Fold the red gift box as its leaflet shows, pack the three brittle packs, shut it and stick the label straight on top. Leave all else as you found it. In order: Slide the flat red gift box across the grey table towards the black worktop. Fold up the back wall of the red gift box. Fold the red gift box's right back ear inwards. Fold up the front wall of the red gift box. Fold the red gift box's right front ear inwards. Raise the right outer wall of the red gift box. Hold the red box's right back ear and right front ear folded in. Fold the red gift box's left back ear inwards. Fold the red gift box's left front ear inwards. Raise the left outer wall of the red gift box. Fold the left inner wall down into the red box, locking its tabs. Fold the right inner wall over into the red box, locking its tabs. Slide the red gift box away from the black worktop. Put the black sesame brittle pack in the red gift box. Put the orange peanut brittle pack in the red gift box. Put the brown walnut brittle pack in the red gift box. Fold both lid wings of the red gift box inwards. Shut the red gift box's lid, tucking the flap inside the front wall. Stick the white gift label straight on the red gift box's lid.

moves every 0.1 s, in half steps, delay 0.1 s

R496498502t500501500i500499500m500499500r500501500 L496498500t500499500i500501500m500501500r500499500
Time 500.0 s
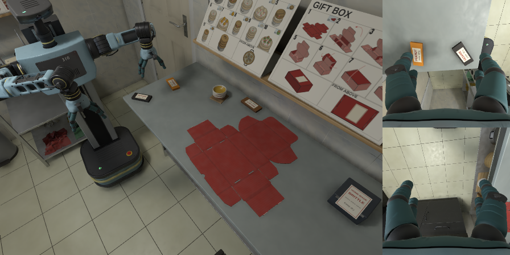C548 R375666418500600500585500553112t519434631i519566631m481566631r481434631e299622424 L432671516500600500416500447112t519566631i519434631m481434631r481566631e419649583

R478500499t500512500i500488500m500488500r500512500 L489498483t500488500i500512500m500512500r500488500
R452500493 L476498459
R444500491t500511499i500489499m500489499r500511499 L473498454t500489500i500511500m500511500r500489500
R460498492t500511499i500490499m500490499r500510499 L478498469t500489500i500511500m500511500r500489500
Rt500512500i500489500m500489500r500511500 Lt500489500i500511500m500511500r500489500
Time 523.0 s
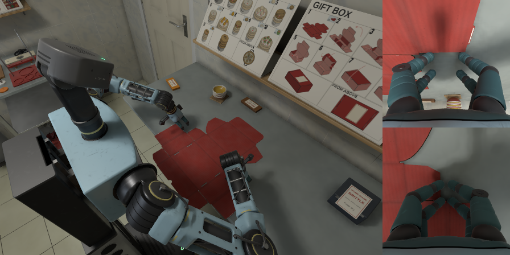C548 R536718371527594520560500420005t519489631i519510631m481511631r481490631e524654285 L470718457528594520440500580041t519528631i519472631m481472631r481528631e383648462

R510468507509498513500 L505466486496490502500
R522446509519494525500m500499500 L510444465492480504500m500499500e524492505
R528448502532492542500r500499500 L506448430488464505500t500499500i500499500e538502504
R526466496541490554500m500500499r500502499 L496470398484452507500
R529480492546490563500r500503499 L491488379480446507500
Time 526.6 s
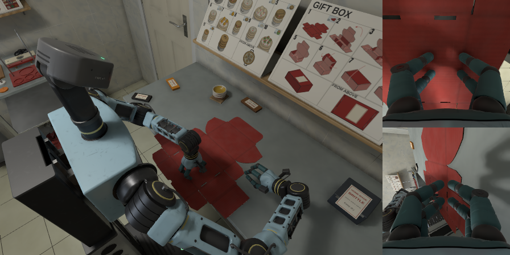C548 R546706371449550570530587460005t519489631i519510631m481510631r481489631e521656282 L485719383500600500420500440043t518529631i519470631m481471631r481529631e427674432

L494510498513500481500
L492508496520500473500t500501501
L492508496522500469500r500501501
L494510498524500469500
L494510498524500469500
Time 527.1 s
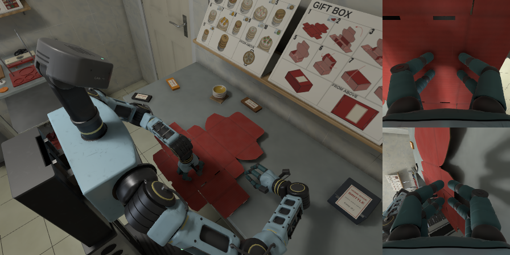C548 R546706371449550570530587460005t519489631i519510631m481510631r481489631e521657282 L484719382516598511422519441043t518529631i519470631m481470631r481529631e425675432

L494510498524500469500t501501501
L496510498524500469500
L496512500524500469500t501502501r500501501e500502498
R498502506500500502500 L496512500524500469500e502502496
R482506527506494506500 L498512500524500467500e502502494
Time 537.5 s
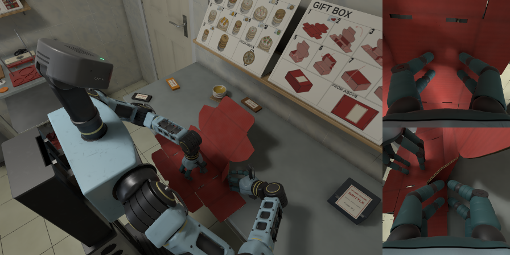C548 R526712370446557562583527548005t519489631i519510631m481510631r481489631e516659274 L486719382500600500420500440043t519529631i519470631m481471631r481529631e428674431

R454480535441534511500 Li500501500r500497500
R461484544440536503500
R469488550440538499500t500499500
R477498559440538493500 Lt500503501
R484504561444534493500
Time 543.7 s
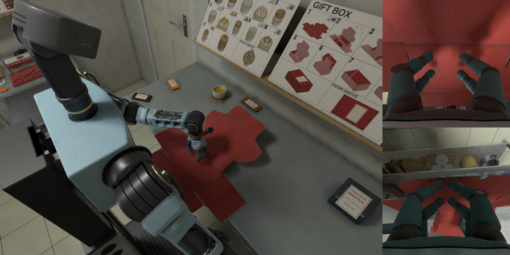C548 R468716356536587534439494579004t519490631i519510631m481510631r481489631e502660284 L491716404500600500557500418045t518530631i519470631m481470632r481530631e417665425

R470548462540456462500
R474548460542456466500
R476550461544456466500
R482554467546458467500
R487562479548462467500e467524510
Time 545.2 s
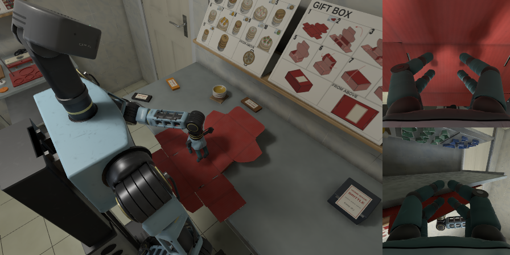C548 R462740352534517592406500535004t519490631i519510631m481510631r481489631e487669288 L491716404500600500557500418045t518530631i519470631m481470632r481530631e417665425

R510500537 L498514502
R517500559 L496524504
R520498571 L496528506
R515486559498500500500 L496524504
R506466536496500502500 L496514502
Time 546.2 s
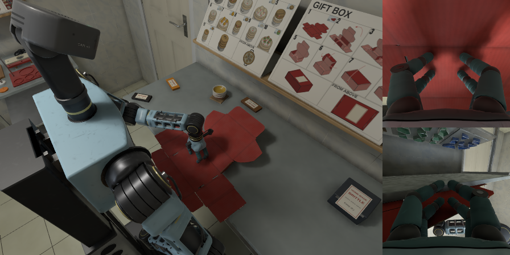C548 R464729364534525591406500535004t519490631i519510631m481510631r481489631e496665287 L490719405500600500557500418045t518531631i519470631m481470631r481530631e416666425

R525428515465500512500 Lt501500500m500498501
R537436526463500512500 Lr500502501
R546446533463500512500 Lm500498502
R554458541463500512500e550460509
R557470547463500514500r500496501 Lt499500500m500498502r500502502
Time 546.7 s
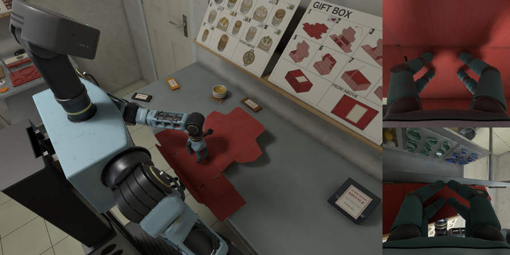C548 R470716367531551580407500536004t519490631i519510631m481510631r481493630e507655281 L491719405500600499557499418045t519530631i519470631m481470630r481530630e417665425

R555480551463500514500r500494502
R553486553463500514500r500493502 Lr500502501
R541490544471500510500r500491503
R526496528482500507500
R506502504496500500500r500492503 Lm500497502
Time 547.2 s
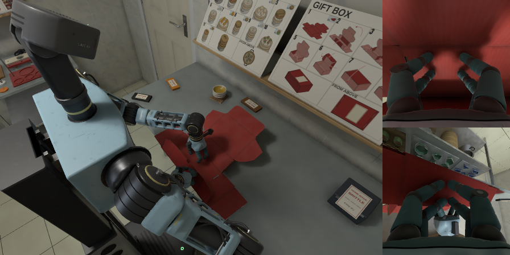C548 R481711376524573564406500535004t519491631i519510631m481510631r481493629e516649287 L491719405500600500557500418045t518531631i519470631m481471631r481530631e417665425

R487508483510502495500t500498501r500493503 Lm500496502
R472512468521502491500r500493503
R464514462525502489500 Lt501500500
R462514462527500490500 Lm500495501
R462514468527500490500r500497501e471520476
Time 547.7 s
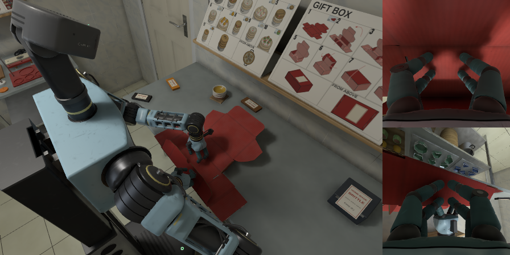C548 R478712374526568569406500535005t519489631i519510631m481510631r481487632e514650284 L491719405500600500557500418045t518531631i519469631m481471631r481531631e417665425

R462514472523500491500e475518487
R465516478 Lm500495501
R467516480506500498500r500499500 Lm500494501
R469516480
R475512485r500501500 Lt499500500
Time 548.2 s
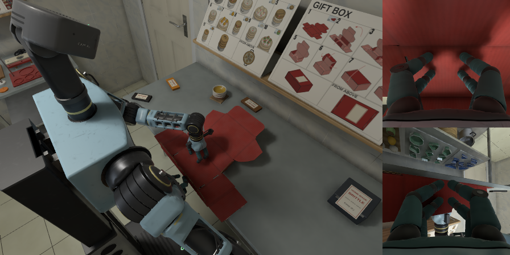C548 R470715368529556578406500535005t519489631i519510631m481510631r481486632e508654281 L491719405500600500557500418045t519531631i519469631m481471631r481530631e417665425

Rr500503499
Lm500494501
R498502500
Lm500493501r500502500
hold
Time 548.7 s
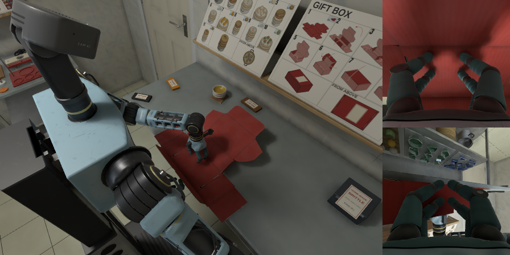C548 R467716366529556578406500535005t519489631i519510631m481510631r481489631e507655280 L491719405500600500557500418045t518531631i519469631m481470631r481530631e417665425

R498496502494510506500
R496492502479526517500 Li500501501
R492486504466540526500 Lr500503501
R490486503460546532500 Lt501500501i500501501
R488484503458548532500
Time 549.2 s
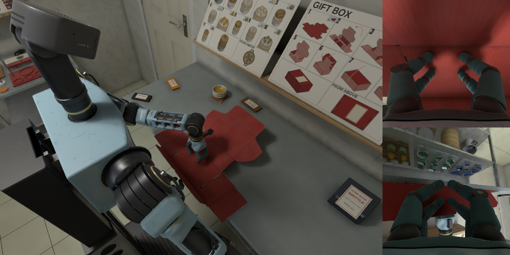C548 R467715365534568565413496550005t519489631i519510631m481510631r481489631e505657282 L491719405500600500557500418045t518530631i519469631m481470631r481530631e417665425

R490484503456550534500e469540550
R490486501458550536500 Lm500493501
R494486498460550538500
R496490492466550540500
R501494482473550545500
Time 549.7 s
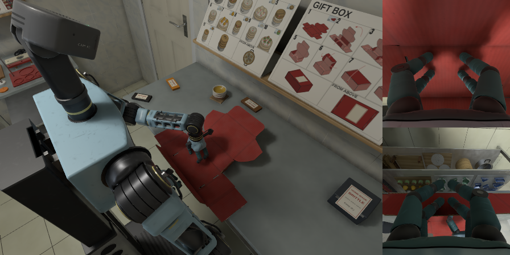C548 R465713365530591528438496579005t519489631i519510631m481510631r481489631e498665290 L491719405501600500556500417045t519531632i519470631m481469631r481531631e416666425

R505498474483550549500 Lr500502500
R510500467489550551500 Lt500500499
R510502463493552552500
R510504463495552552500
R512502461499552550500
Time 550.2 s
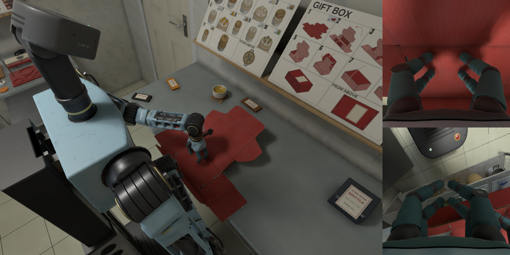C548 R466713358500599511475489596005t519489631i519510631m481510631r481489631e497664284 L491719405500600500556500417045t519530631i519470631m481469631r481531631e417666425

R514502459501552548500
R515502457503552548500
R517502455507554547500
R517502455509554547500 Li500500499m500494501
R517502453509556547500 Lr500501501
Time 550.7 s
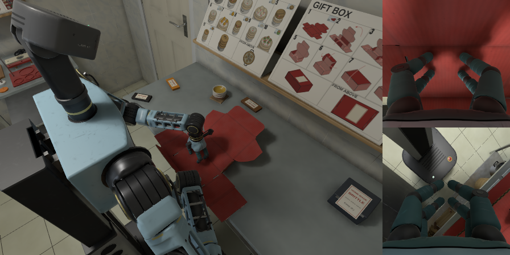C548 R468713348469593520520486597005t519489631i519510631m481510631r481489631e499652266 L491719405500600500556500417045t519531631i519469631m481469631r481531631e417666425

R517502455509554547500
R515502455511554547500
R516504459515554547500 Li500500501
R518508461521552545500
R522512463526552544500
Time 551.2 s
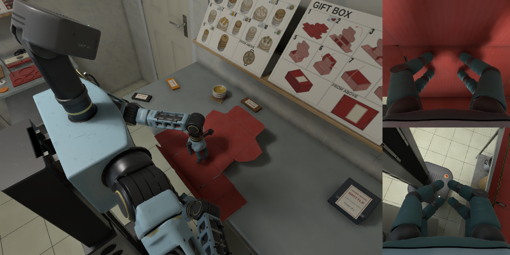C548 R471713339451575544560493580005t519489631i519510631m481510631r481489631e503631252 L491719405500600500556500417045t519531631i519470631m481468631r481530631e417666425

R524516463528552542500 Lm500495501
R522516471524544531500
R513510485517528519500 Lm500496501
R504504496
hold
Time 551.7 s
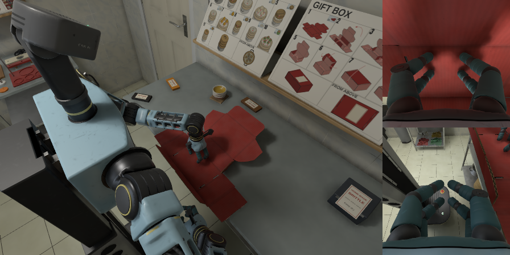C548 R476715333452554570582500557005t519489631i519510631m481510631r481489631e500625249 L491719405500600500556500417045t519531631i519470631m481469631r481530631e417666425

Li500499500
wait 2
R521498511 Lm500497502
R543498523
R560498530
R564498532
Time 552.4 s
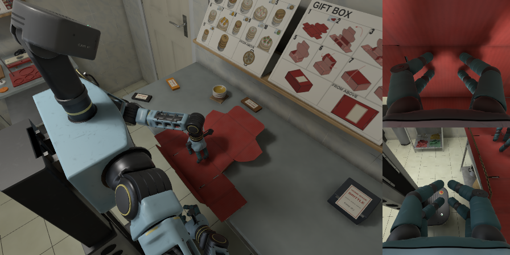C548 R479715335452553570583500556005t519489631i519510631m481510631r481489631e500626249 L491719405500600500556500417045t519531631i519469631m481469631r481531631e417666425

R564498530
R562496532500498498500
R556496541502500494500i500501501 Lm500497501
R549494553505500490500
R541494560505496486500i500502501
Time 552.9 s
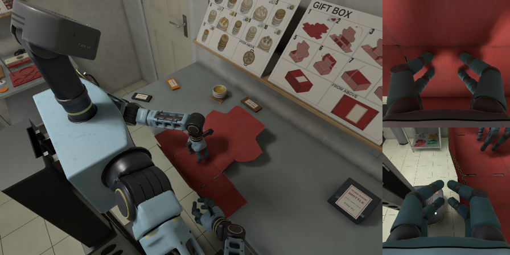C548 R493714342452553570582499557004t519489631i519509630m481510631r481489631e501632252 L491719405500600500556500417045t519531631i519469631m481469632r481531631e417666425

R532494564503488484500
R520494569501478478500
R510492571498466474500i500503501
R496490570494458468500 Lr500501500
R486488563490452461500 Lm500497500
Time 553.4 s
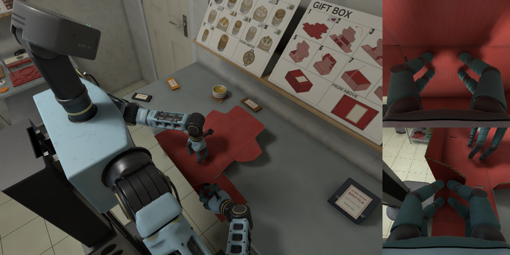C548 R499713355451557566574487566004t519489631i519509631m481510631r481489631e504640259 L491719405500600500556500417045t519531631i519469631m481469631r481531631e417666425

R475488557488448459500e537522560
R467490550486448457500i500503501
R455494543484448459500 Lt500500501m500498501
R448496535486452461500t500501500i500500499 Li500500501
R461498524490466471500i500499499
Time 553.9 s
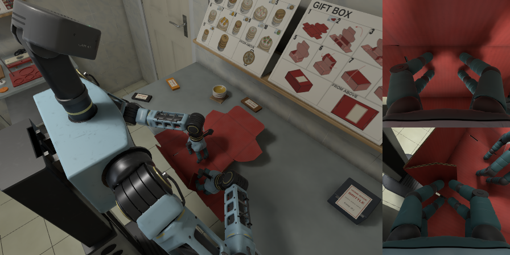C548 R494712367451577541538477590007t519489631i519512632m481510631r481489631e511647272 L491719405500600500556500417045t519530631i519469631m481469631r481531631e417666425

R481498511497486488500
R510502497501512510500t500500499i500499500
R531504486504534528500
R543510478506546538500
R544514474506552542500
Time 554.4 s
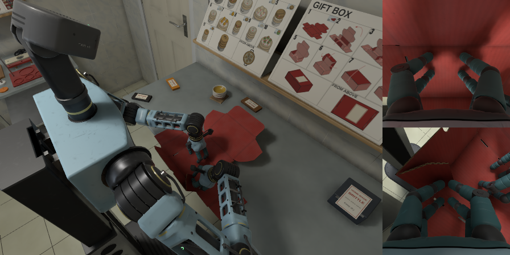C548 R491712368452580535531478593005t518490630i519511631m481510631r481489631e511648276 L491719405500600500556500417045t519531631i519470631m481469631r481531631e416666425

R538516470504552542500t500499501
R532516466504552542500 Lm500498501
R524512459504550536500
R517506453504546528500
R509502448503538516500 Lr500500501
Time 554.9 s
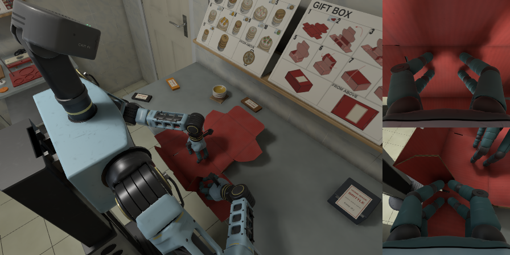C548 R499714362447562557568491573005t518489631i519511631m481510631r481489631e507645266 L491719405500600500556500417045t519531631i519469631m481469631r481531631e416666425

R503500452502530508500
R500500468500518504500
Li500501500m500499501
Lt500500499
hold
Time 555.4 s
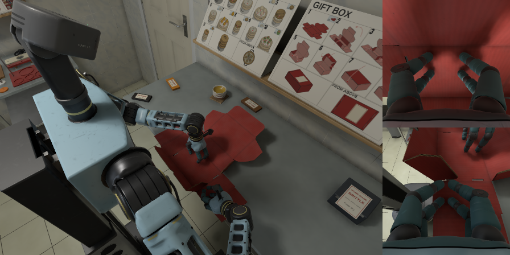C548 R501714353455558568582497557006t518489631i519511631m481510631r481489631e504639258 L491719405500600500556500417045t519530631i519469631m481469631r481531631e417666425

hold
R515484481495484482500t500494500i500506500m500506500r500495500
R530472462490466465500t500482500i500518500m500518500r500483500 Lt500500501r500500499
R531468456485454453500t500477500i500524500m500524500r500476500 Lr500500499
R518476463483452449500
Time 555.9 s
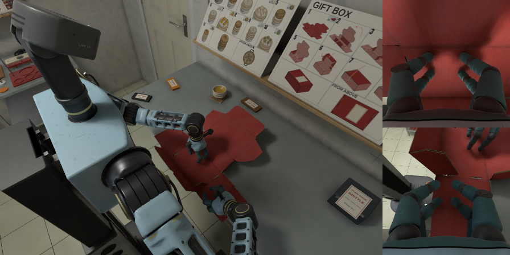C548 R504712349455565561574489566027t518478632i519521631m481521631r481480632e506635257 L491719405500600500556500417045t519530631i519470631m481469631r481531631e417666425

R502482472483450449500 Lm500499500
R491488479485450449500
R485492483485450449500 Lt500501500
R481494485485450449500 Lr500500501
R479494485485450447500
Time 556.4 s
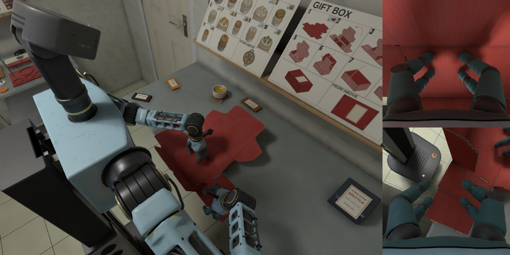C548 R504709343467587537538476590054t518465631i519535631m481535631r481465631e510627256 L491719405500600500557500417045t519530631i519470631m481469631r481531631e416666425

R477496485485450447500 Lm500499501
R479498485485452447500
R479500485485454447500
R479504483489458443500
R477510483493462440500
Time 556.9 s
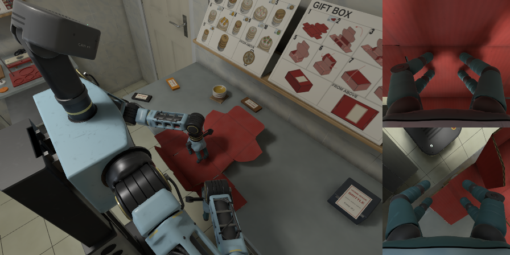C548 R501709339494598519493480598055t518465631i519535631m481535631r481464631e509628257 L491719405500600500557500418045t519531631i519470631m481469631r481531631e417666425

R477520479502468434500 Li500499500
R477528479510476432500
R479534477516482431500
R479538475522486431500
R479544475524488431500
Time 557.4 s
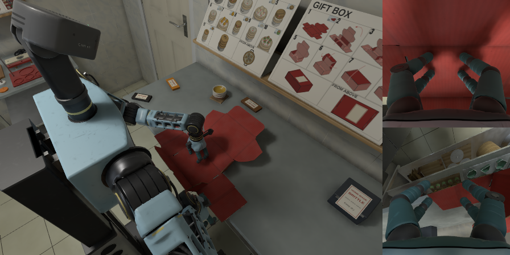C548 R498714334537589526466487593055t518465631i519535631m481535631r481464631e503634255 L491719405500600500557500417045t519530631i519470631m481469631r481531631e417666425

R477546477524488431500
R477552481524490431500
R481558489522492431500
R486572507518498431500e417600553
R491580523512504435500e415610581
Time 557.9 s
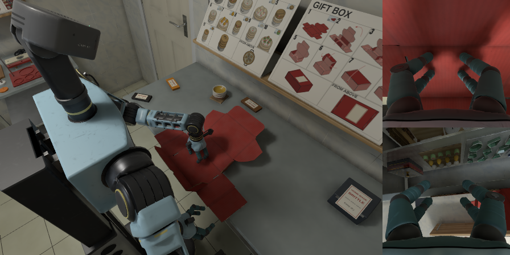C548 R496724330573553543454492588055t518465631i519535631m481535631r481464631e489647254 L491719405500600500557500418045t519530631i519470631m481469631r481531631e417666425

R495560526507506452500
hold
hold
Lt500501501i500499501
hold
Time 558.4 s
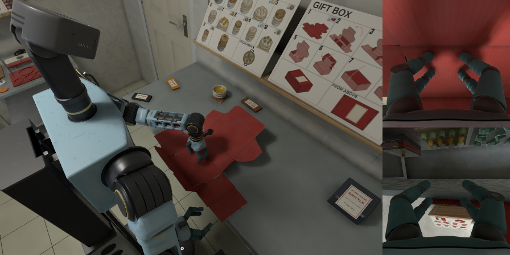C548 R495733334585530543455500589055t518465631i519535631m481535631r481464631e477662266 L491719405500600500557500418045t519531631i519470631m481469631r481531631e417666425

R502500502
R515502511
R529502520 Lm500499501
R537494522500500502500
R535482520498498504500 Lt499501500
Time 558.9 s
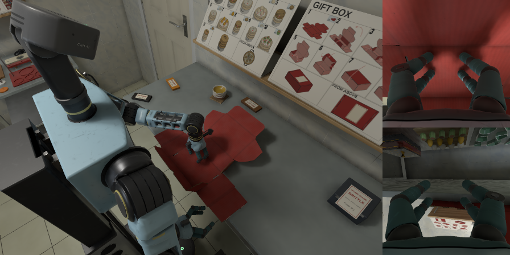C548 R498733336585530543455500589055t518465631i519535631m481535631r481464631e478662266 L491719405501600500557500417045t519530631i519470631m481469631r481531631e416666425

R525462509498498506500
R514446503496494506500
R506434504496484506500 Lt500501500
R503432512496470508500
R501436522496460508500 Lm500499501
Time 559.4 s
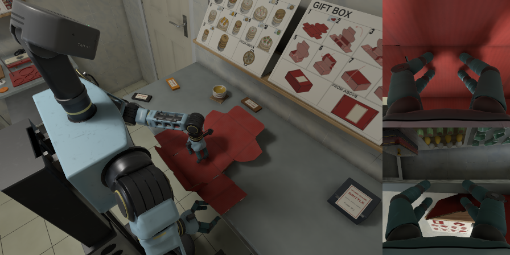C548 R502724337581536547450501586055t518465631i519535631m481536631r481464631e484656261 L491719405500600500557500418045t518531631i519470631m481470631r481531631e417666425

R498444530496456506500 Li500498500
R494452538496456506500
R489460543496456504500
R483464551496458504500
R481470551496462504500 Li500499500
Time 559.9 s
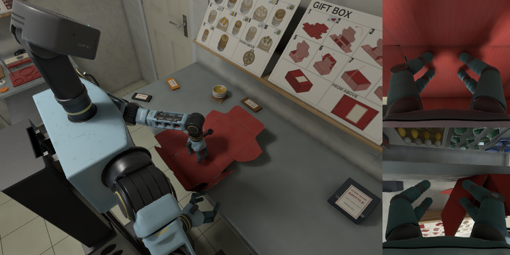C548 R501713345560542568425501566055t518465631i519535631m481534631r481464631e495643255 L491719405500600500557500418045t518531631i519469631m481469631r481531631e417666425

R484480537498474504500
R493492518500488502500m500502501 Lt501501500
R503504490502508498500m500503501
R512514469504522496500
R514522461504526496500m500504500
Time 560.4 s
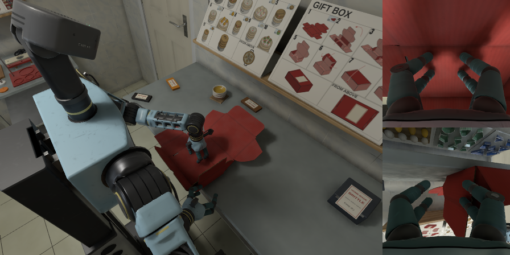C548 R499710349552543574418500557055t518465631i519535631m481534631r481464631e498640255 L491719405500600500557500418046t519531631i519469631m481469631r481530631e417666425

R514524463504524498500
R512526471502522498500
R509526475500518500500
R502524474498514500500
R490520469496512504500
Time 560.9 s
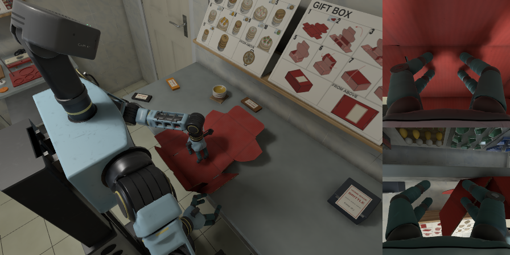C548 R502716341564541565429500570055t518465631i519535631m481537631r481464631e495643255 L491719405500600500557500418046t519531631i519469631m481469631r481531631e417666425

R470514464492508506500
R458506464491504510500m500499500 Lt499500500
R463502474494502508500
R481500487
Rm500499500
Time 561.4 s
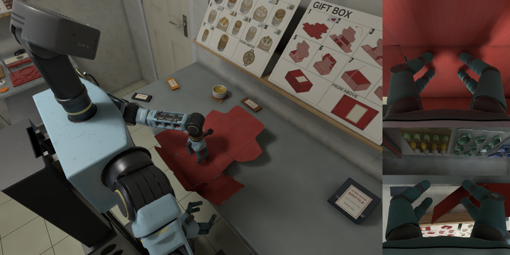C548 R496718334565546561432500573055t518465631i519535631m481537631r481464631e493643253 L491719405500600500557500418046t518531631i519469631m481469631r481530631e417666425

Li500500501
hold
R496498504496500502500t500505500i500495500m500495500r500505500
R477496515483504517500
R456494528470510536500t500505500i500495500m500495500r500505500e504508508
R440494539459512550500t500503500i500496500m500495500r500505500
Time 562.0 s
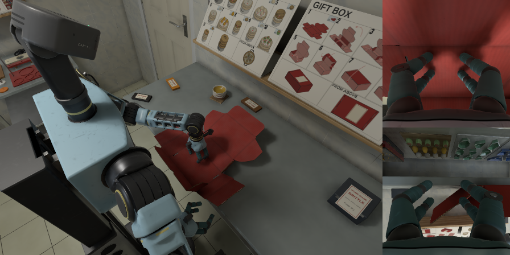C548 R494718335563553557433500574047t518469631i519532631m481533631r481468631e493643253 L491719405500600500557500418046t518531631i519469631m481469631r481530631e417666425

R431492542457512556500t500506498i500491498m500491498r500509498 Li500500499
R429492544455512557500t500501500i500498500m500497500r500502500 Lm500499500
R429492546455512557500 Lt501500500m500499500
R429488556453510557500
R430482568453508555500m500501500r500499500 Lm500500501
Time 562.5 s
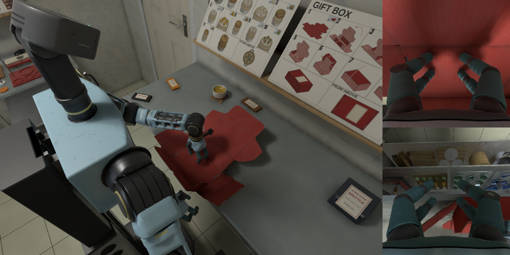C548 R479718343538588528441500581040t518472631i519527631m481527631r481472631e490651259 L491719405500600500557500418045t518531631i519469631m481469631r481530631e417666425

R437474583455504553500
R451468589459502548500
R479462585474500539500
R508462573488498527500
R529468556497500516500
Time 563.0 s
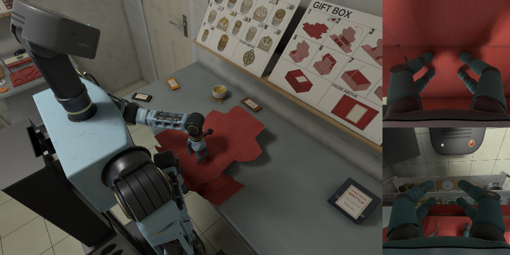C548 R469712359505600500443503582041t518471631i519528631m481528631r481472631e483669284 L491719405500600500557500418046t519531631i519469631m481470631r481531631e417666425

R534478540 Lt500499500
R525488523
Li500500501
R494502496
R483508487 Lr500499500
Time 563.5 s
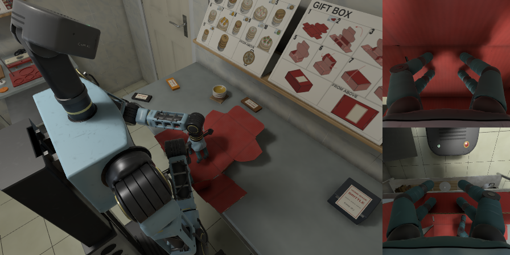C548 R474708366500600500443500582041t518471631i519528631m481528631r481472631e485671293 L491719405500600500557500418046t519531631i519469631m481470631r481531631e417665425

R473510482
R471506482 Lt499499501
R477478485 Lm500499501
R486446491
R504422500e554488531
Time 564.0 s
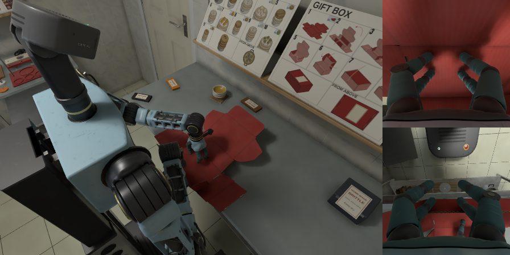C548 R469707363500600500443500582041t518471631i519528631m481528631r481472631e483671290 L491719405500600500557500418045t519531631i519469631m481470631r481530631e417666425

R523420509e613464549
R559440519e642442546 Lt500499500
R592466529e632428534
R612482539e613422521
R620488541e597420514 Lr500501500
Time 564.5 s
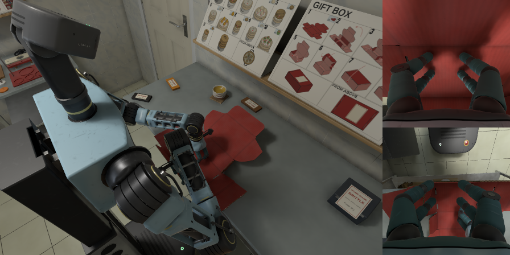C548 R479695366501600500443501582041t518471631i519528631m481528631r481472631e503663298 L491719405501600500557500418045t519531631i519469631m481470631r481530631e416666425

R622490539e572432506 Li500501500
R622492535 Lt500499499
R623496529
R615500523
R581502515
